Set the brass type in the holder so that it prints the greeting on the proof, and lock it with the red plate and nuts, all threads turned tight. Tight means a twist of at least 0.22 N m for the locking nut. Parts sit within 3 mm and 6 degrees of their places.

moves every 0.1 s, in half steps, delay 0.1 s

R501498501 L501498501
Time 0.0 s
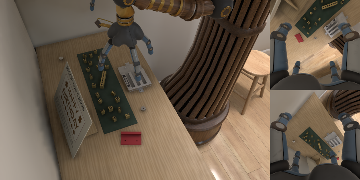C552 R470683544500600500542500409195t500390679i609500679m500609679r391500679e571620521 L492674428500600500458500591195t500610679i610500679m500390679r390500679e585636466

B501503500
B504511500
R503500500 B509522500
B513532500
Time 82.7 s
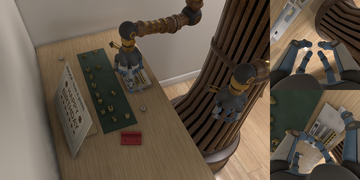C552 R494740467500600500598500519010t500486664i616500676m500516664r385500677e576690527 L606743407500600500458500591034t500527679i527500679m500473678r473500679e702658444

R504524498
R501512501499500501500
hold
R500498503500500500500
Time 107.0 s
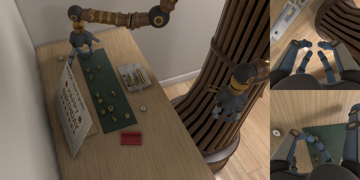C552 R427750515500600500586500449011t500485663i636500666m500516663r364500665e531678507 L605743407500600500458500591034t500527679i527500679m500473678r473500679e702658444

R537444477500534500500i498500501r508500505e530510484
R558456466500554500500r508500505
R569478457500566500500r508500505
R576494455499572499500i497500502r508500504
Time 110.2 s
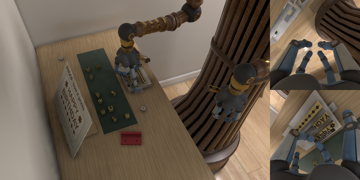C552 R492748474500600500407500463011t500485663i620500676m500516663r385500677e576690534 L606743407500600500458500591034t500527679i527500679m500473678r473500679e702658444

R504504496
hold
R503500497
hold
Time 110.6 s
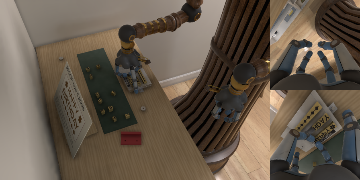C552 R492749474500600500407500463011t500485663i620500676m500516663r385500677e576690534 L605743407500600500458500591034t500527679i527500679m500473678r473500679e702658444

hold
Rt500506495m500490493
Rt500500499m500499500
Rt500499500m500501500
Rt500498500m500502500
Rt500497500m501503500
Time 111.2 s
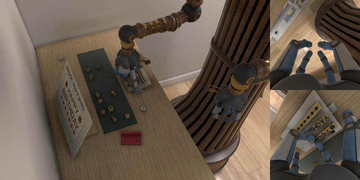C552 R492749474500600500407500463011t500485663i620500676m499516663r385500677e576690534 L605743407500600500458500591034t500527679i527500679m500473678r473500679e702658444

Rt500497500i502500499m500503500r498500499
Ri513500492m500502500r484500492
Ri515500490r479500489
R500492503i515500490r483500490
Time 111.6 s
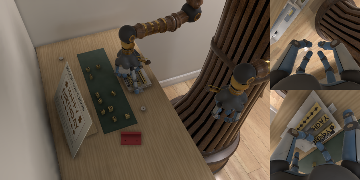C552 R492750473500600500407500463018t500481663i627500672m500519663r376500673e576690534 L606743407500600500458500591034t500527679i527500679m500473678r473500679e702658444

R501478501i514500489r484500489
R491466489500506500500i511500492r489500491
R473458467500514500500i507500494r492500493
R449464443500526500500i504500497
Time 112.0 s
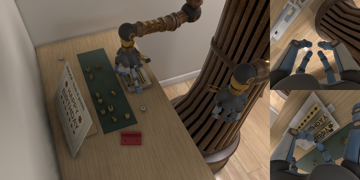C552 R492745473500600500406500465018t500481663i642500661m500519663r357500660e575690533 L606743407500600500458500591034t500527679i527500679m500473678r473500679e702658444

R428482418501536501500r497500497
R416494405501542501500r497500498
R412498401500544500500
R416498405500544500500r495500496
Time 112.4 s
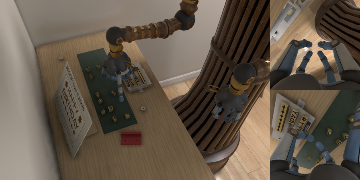C552 R475741453500600500400500494018t500481663i646500658m500519663r359500662e558687506 L605743407500600500458500591034t500527679i527500679m500473678r473500679e702658444

R421498409500542503500r496500496
R437504426499532504500
R460514455497520503500r497500497
R482516481497510503500
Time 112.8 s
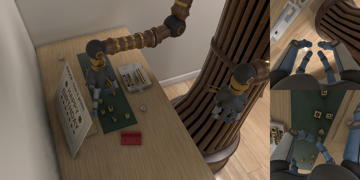C552 R460741437501600501402501520018t500481663i646500658m500519663r357500660e548680491 L605743407500600500458500591034t500527679i527500679m500473678r473500679e702658444

R496508496
hold
hold
hold
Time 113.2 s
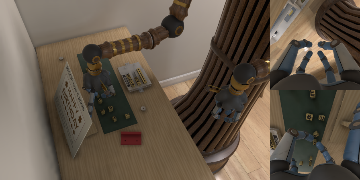C552 R457743434500600500403500524018t500481663i646500658m500519663r356500660e546679489 L606743407500600500458500591034t500527679i527500679m500473678r473500679e702657444

hold
R500518497
R500532492
R500532492
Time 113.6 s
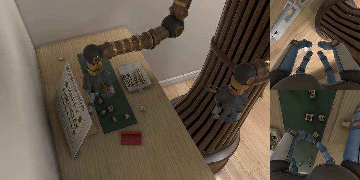C552 R457745433500600500403500524018t500481663i646500658m500519663r356500660e546679489 L606743407500600500458500591034t500527679i527500679m500473678r473500679e702658444

R500524497
R501514501
hold
hold
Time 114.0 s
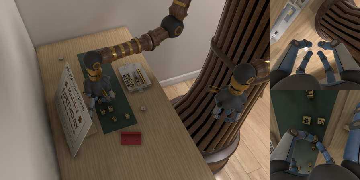C552 R457751432500600500403500524018t500481663i646500658m500519663r356500660e545679488 L605743407500600500458500591034t500527679i527500679m500473678r473500679e702658444

hold
Rt500503500m500497500r498500498
Rt500505500m500494500
Rt500505500
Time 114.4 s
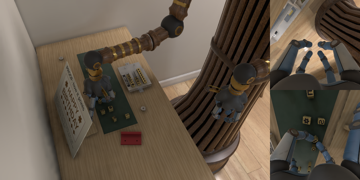C552 R457751432500600500403500524015t500483663i646500658m500518663r357500660e545679488 L606743407500600500458500591034t500527679i527500679m500473678r473500679e702658444

Rt500505500m500494499
Rt500503500m500497499
Rt500503497i499500501m500494495r498500498
R501496501t500504496i496500503m500493494r501500500
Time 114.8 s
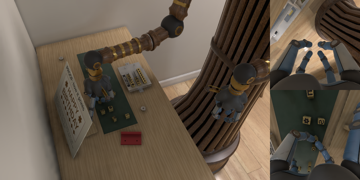C552 R457751432500600500403500524008t500487664i646500658m500514664r357500661e545679488 L606743407500600500458500591034t500527679i527500679m500473678r473500679e702658444

R501478501t500505496i495500504m500491494r502500501
R504458504500494500500t500506496i495500504m500491495r502500501
R522446520500468500500i492500506m500490494r499500500
R543446542500440500500t500507495i492500506r498500499
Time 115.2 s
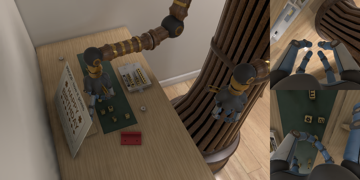C552 R459743433499600499401500513007t500487663i639500663m500513664r365500667e547680490 L605743407500600500458500591034t500527679i527500679m500473678r473500679e702658444

R559466560501418499500t500508494i492500506m500489492r498500499
R570488566501406499500i493500505m500488491r502500501
R573500569501400499500
R571502570501398499500t500509493i496500502m500486490
